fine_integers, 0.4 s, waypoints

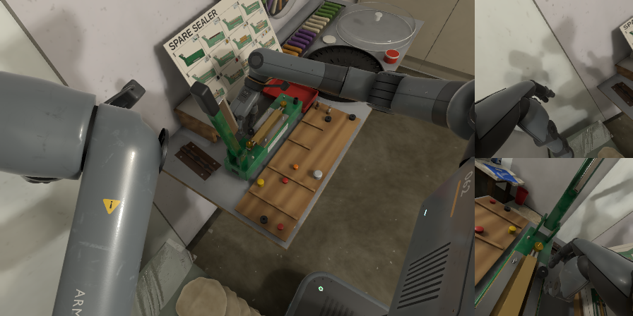R 609 -289 933, -1 5 -100, 24 97 5, 15, tips 17 24 123, 25 69 125, 6 43 74, -13 40 66. L 585 167 1311, 0 0 -100, -100 0 0, 96, tips 17 13 122, 29 -106 123, 6 -107 125, -18 -107 121. Base. Camera 265 214 1660, 34 -44 -83, -85 -53 -7
60908,-28883,93323,-3817,-30996,-791,1534,1728,2415,12338,2547,6854,12484,560,4345,7389,-1309,3998,6612,58478,16677,131095,22230,-22196,24,9600,1694,1267,12195,2906,-10599,12348,560,-10691,12459,-1799,-10701,12100,0,0,0

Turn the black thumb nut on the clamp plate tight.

57887,-29364,93421,-3883,-31014,-803,1493,1731,2400,12365,2529,6751,12446,560,4346,7445,-1331,4007,6584,58326,16651,131172,22232,-22201,32,9600,1694,1267,12195,2906,-10599,12348,560,-10691,12459,-1799,-10701,12100,28,0,-6
